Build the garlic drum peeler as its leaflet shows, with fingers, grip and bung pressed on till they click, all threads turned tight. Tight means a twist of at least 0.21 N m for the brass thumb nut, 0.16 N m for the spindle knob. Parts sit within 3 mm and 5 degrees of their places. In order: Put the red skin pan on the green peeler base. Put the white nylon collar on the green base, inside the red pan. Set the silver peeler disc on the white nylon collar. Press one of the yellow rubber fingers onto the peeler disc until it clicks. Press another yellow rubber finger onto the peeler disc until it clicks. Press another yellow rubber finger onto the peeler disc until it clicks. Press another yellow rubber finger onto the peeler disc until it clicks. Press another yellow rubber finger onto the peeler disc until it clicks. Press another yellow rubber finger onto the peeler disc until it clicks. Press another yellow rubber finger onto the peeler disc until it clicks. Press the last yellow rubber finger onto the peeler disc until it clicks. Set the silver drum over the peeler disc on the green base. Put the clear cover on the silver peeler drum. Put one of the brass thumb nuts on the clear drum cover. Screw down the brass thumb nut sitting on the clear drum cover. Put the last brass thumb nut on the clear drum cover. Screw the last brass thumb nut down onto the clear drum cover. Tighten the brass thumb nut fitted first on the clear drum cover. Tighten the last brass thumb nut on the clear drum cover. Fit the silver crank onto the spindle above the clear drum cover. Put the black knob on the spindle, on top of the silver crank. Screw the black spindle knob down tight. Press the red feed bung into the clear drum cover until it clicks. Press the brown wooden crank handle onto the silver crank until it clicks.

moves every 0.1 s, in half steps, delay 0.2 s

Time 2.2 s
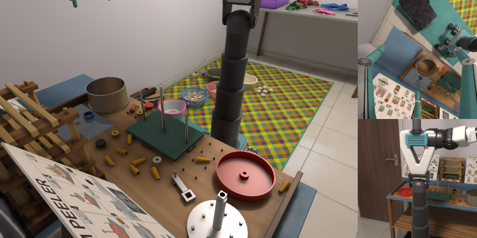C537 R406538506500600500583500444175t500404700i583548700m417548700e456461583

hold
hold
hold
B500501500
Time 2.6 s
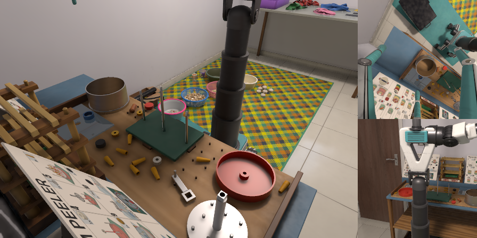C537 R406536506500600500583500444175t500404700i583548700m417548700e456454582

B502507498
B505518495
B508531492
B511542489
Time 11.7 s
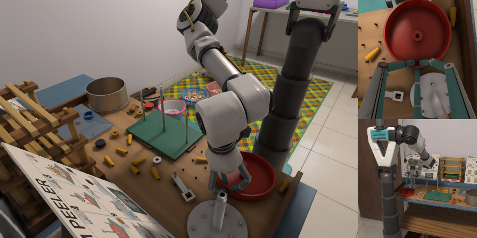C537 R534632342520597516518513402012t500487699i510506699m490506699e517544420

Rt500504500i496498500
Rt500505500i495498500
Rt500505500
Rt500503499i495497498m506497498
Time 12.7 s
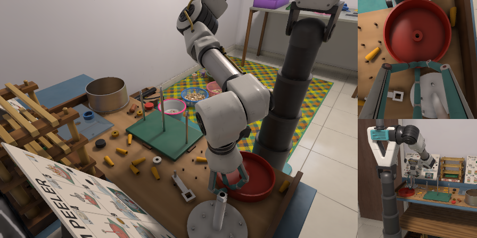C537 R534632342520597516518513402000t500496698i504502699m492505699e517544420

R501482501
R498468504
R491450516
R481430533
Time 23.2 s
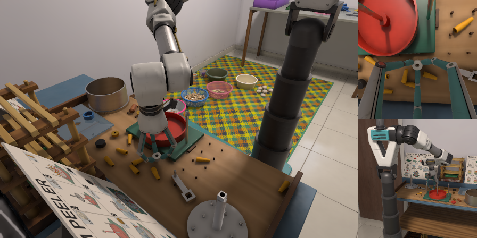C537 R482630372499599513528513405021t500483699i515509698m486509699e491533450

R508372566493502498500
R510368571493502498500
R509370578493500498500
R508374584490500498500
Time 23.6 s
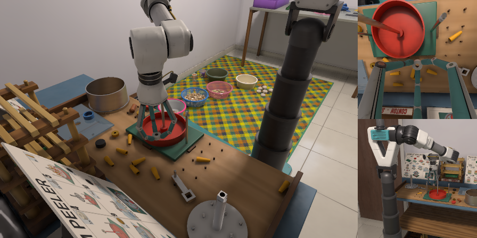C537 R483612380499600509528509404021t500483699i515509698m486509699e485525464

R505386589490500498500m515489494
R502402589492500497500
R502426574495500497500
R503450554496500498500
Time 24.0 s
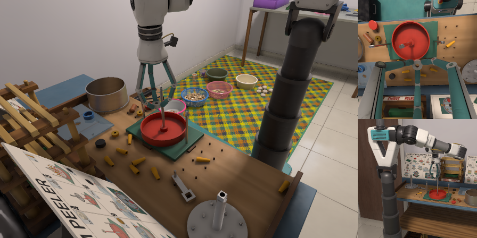C537 R484591393499600503528503404021t500483699i515509698m486509699e481514482

R503472530
hold
hold
hold
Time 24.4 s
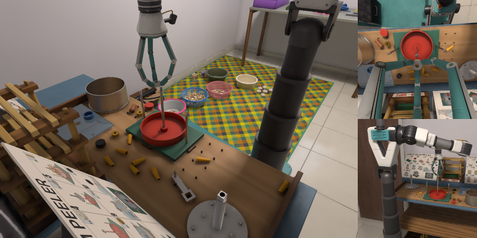C537 R484580403500600500528500404021t500483699i515509698m485509699e481506494

hold
R506504500503500500500
R507506502
R510508505504500502500
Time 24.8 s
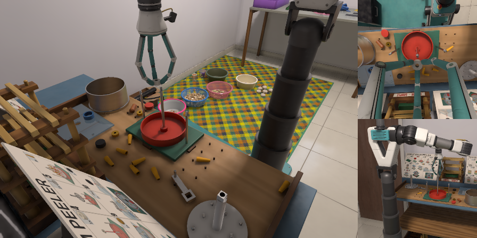C537 R484580403500600500528500404021t500483699i515509698m485509699e481505495

R512510508504500502500
R514512509507500502500
R514514509507500502500
R512516508507500502500
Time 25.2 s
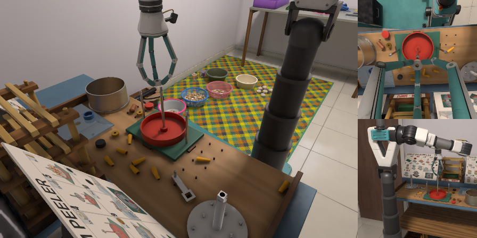C537 R485581404500600502528502404021t500483699i515509698m485509699e481506494

R512518508
R510520505503500500500
R507520502
hold
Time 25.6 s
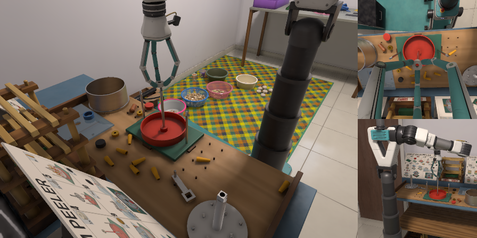C537 R486583406499600505528505404021t500483699i515509698m485509699e481507493

hold
R503502500
hold
hold
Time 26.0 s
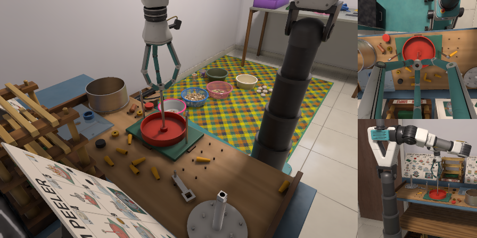C537 R487586406499600506528506404021t500483699i515509698m485509699e482508493

R504510502501500501500
R504522502
R504552502
R501584501e507520499
R503616503e510530496
R503636500
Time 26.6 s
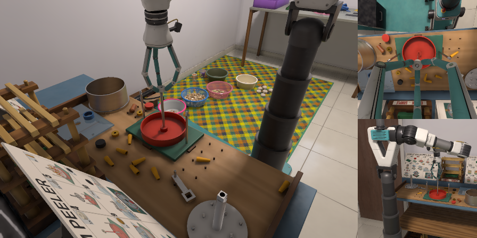C537 R487589406499600506528507404021t500483699i515509698m485509699e482510492

R504640502
R504632502
R504600502
R503566500t500510497i489492496m511492496
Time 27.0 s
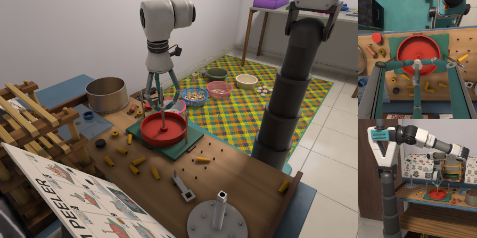C537 R487609406499600507527507404021t500483699i515509698m485509699e484517490

R501534501t500503499i496497499m504497499
Rt500499500i501500500m499500500
R503506500t500499500i501501500m499500500
Rt500498500i501501500m499501500
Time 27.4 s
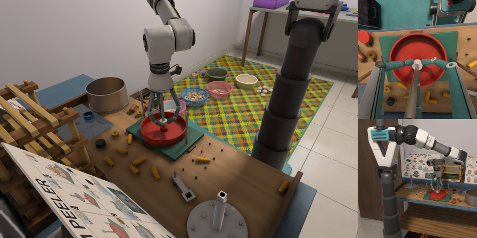C537 R487622406499600507528507404022t500482699i515509699m485509699e486522488

Rt500498500i502501500m499501500
Rt500495500i504502500m496502500
Rm496502500
R503500500t500497500i503501500m496502500
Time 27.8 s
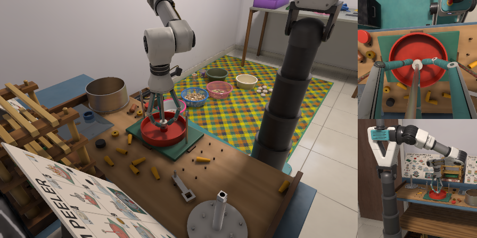C537 R487623406499600507528507404027t500480699i517510699m483510699e486523488

hold
hold
R503488500
R503472500
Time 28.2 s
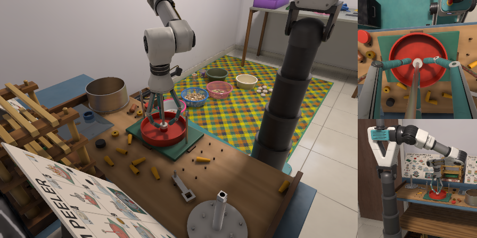C537 R487623406499600507528507404037t500475699i521512699m478513699e486523488

R503444500
R503420500
R501398499t500499500
R503386500
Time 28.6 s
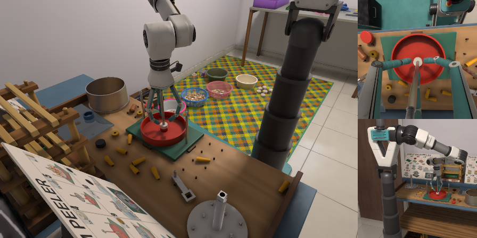C537 R487617406499600506528507404037t500475699i521512699m478513699e486521489

R501382501
R503382500
R508390488500496500500
R514406471500492500500t500501500e483466481
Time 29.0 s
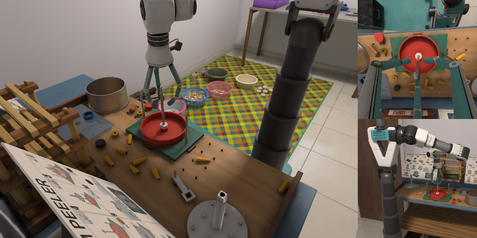C537 R487599406498600506528506404037t500474699i521512699m478513699e483514492

R527436438500484500500t500503499i495498499m505497498
R540466407499476499500t500500501i500500501m500499500
R552494378499468499500t500503500i495497499m505497499
R558510361497464497500t500499501i503501501m498501501
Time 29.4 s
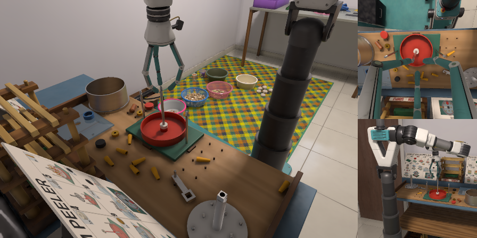C537 R489584401498600505533506406033t500476698i519511699m481511698e481509489

R563520352497460497500
R566522349496460498500m497502501
R565522348496460498500i501501500
R566522349496460498500
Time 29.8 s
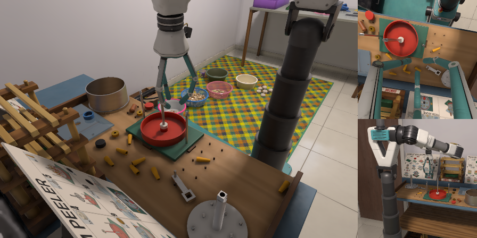C537 R498586378499600504551504414036t500475700i521512700m479512699e481516468

R563522349494460500500
R565522350494460500500e544502364
R565524350494462500500e553496364
R565526350494466500500
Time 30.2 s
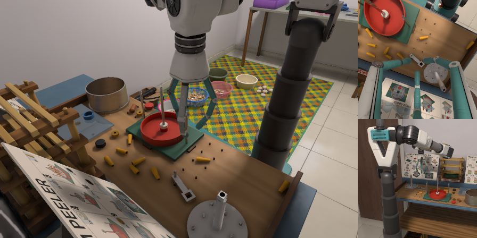C537 R508589353500600503570502428037t500475700i522512700m479512699e486521443

R560530357496474501500
R555534370496482501500
R544530396
R531524427
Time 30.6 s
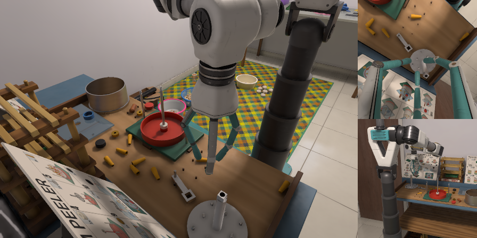C537 R518594329500600501582501442037t500475700i522512700m479512699e497521420

R518514460
hold
hold
hold
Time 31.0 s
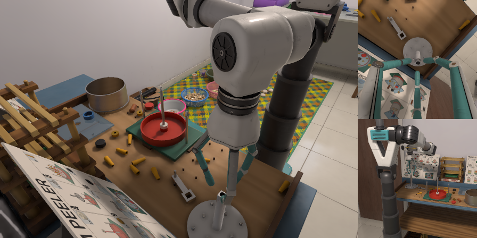C537 R523597316500600500583500444037t500475700i522512700m479512699e507521407

hold
R503508500
R503518500
R504538502
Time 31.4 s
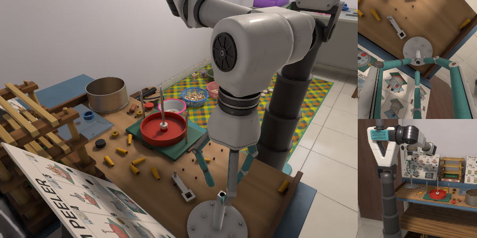C537 R523597316500600499583500444037t500475700i522512700m479512699e507521407

R506558500
R506580500
R503594500500500500500
R504602502
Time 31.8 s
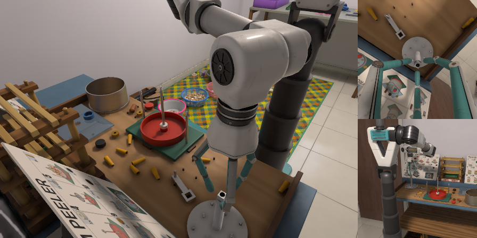C537 R523604316500600500583500444037t500475700i522512700m479512699e508523407

R503604500
R503592500
R503576500e526516490
R503552500
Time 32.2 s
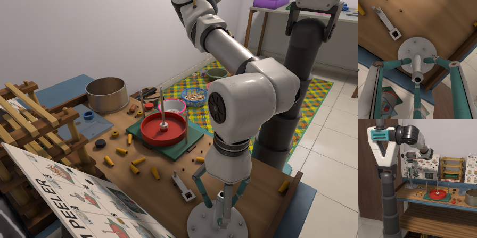C537 R523620316500600500583500444037t500475700i522512700m479512699e514529406

R501532501t500503500i497499500m502499500
R501516501t500509500i493496500m507496500
Rt500513500i490494500m510494500
Rt500503500i498499500m502499500
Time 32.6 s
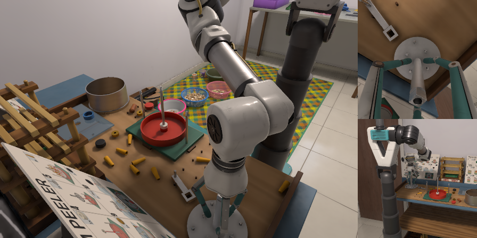C537 R523628316500600500583500444033t500477700i520512700m480511699e518531405

Rt500508497i490494496m510495496
Rt500517493i478487491m522487491
Rt500527489i467481484m533481484
Rt500519493i476486489m525486489
Ri477487490m523488490
Rt500518494
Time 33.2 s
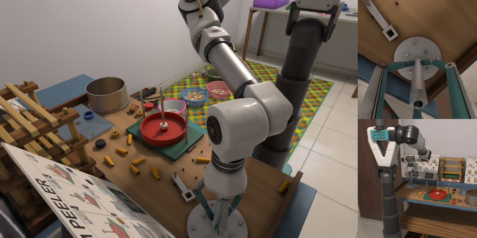C537 R523629316500600500583500444014t500487698i512507699m488506699e518532405

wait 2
R504494499
R503488500
R501474504
R496458514t500520492i473484487m527486488
R489442539t500522491i469482485m530484486
R479428567t500525490i466480483m533483484
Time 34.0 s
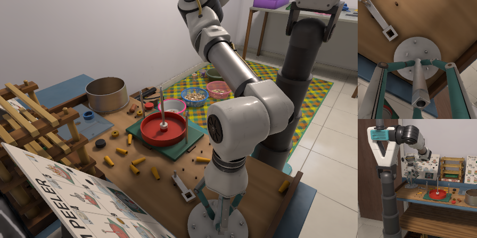C537 R523628316500600500583500444015t500488698i513508699m488507699e517531406

R469418598
R462410620
R459408634t500524490i466479482
R457408641e408460628
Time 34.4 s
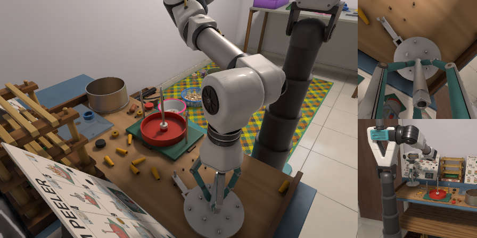C537 R520617325500600499583500444014t500488698i512508699m488507699e506530416

R458408642e418454630
R458408642e426448631
R460408641e438446631
R459408639503498500500e446440635
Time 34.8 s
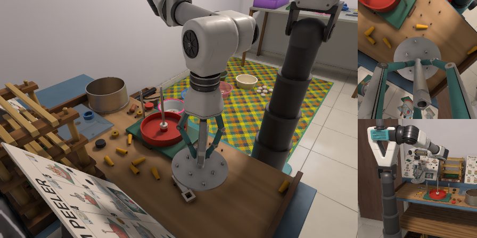C537 R513602347499600498583500444014t500488698i513508699m488507699e491525437

R459408639e456434636
R457410641e464430640
R453420639i466480482m534484483e475428643
R443434637e487426647
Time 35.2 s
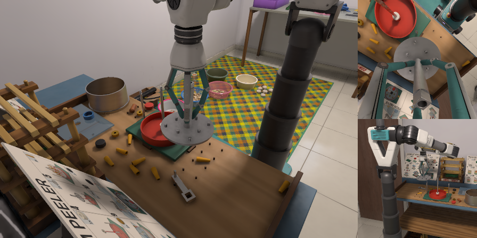C537 R505587370499600499583500445014t500488698i513508699m488507699e481517459

R434454630
R429472618501498499500
R438488593
R455494567
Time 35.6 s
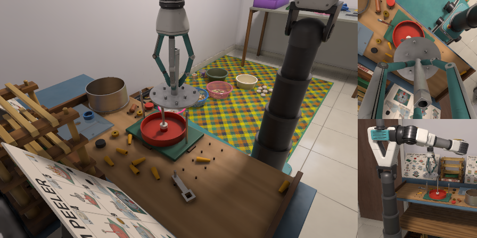C537 R496576393499600499584500445014t500488698i513508699m488507698e478506483

R475498536
hold
hold
hold
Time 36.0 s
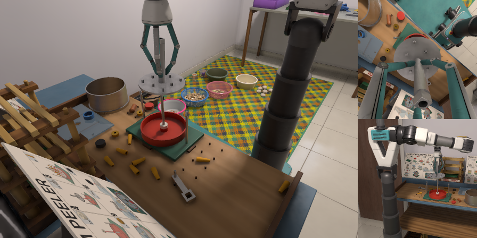C537 R487574406500600499584499446014t500488698i513508699m488507698e480499497

R501500501501502499500
R501504501
R499508501500504497500t500523491
R499514501500504494500
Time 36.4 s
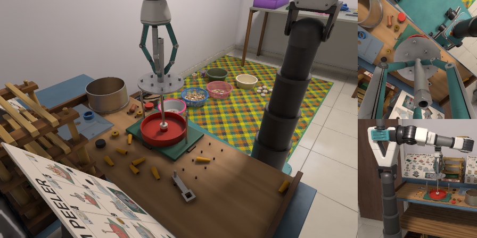C537 R487575406500600500584499446014t500488698i513508699m488507698e481499498

R499518501
R501520501500504497500
R501518501
R503514500
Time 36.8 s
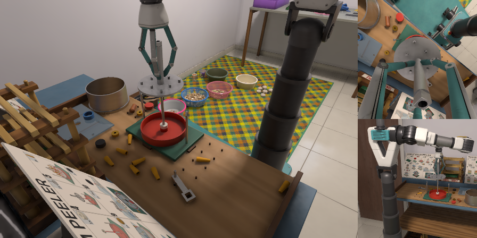C537 R486577407503600500583497444014t500488698i513508699m488507698e481499498

R503508500
hold
hold
Ri465481481
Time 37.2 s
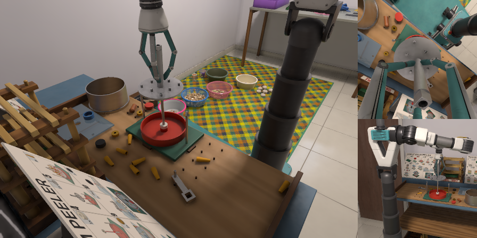C537 R486579407503600500582497443014t500488698i513508699m488507698e481500498

hold
hold
R503504500499500499500
R504514499
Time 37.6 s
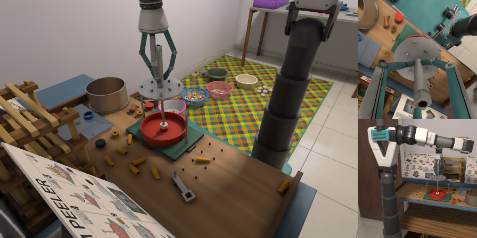C537 R486580407503600500582497443014t500488698i513508699m488507699e481500498

R506534500499498499500
R506556500
R503582500
R503604500
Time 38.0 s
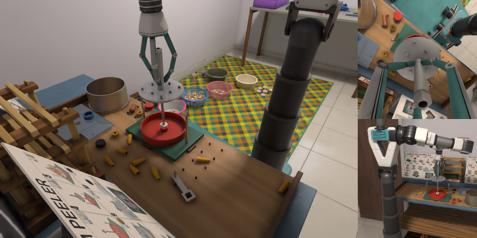C537 R486583407504600499582496443014t500488698i513508699m488507699e481501498

R503616500t501522491
R503620500
R504612502e508534488
R504598502
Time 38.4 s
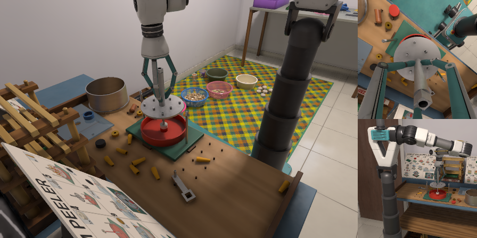C537 R486600407504600499583496444014t500488698i513508699m488507699e482507496

R504570502
R503546500t501517494i472485487m526488488
R503522500t500506498i490495496m509496497
Rt500499500i501500500m499500500
